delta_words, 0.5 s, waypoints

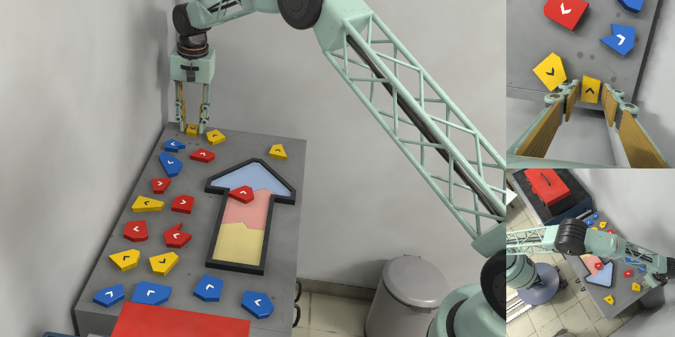R -124 854 1347, 0 100 0, -99 0 11, 45. Base. Camera 886, 5 60 80, 100 -8 0

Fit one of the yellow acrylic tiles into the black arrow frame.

R up 2 close 21 B500500500
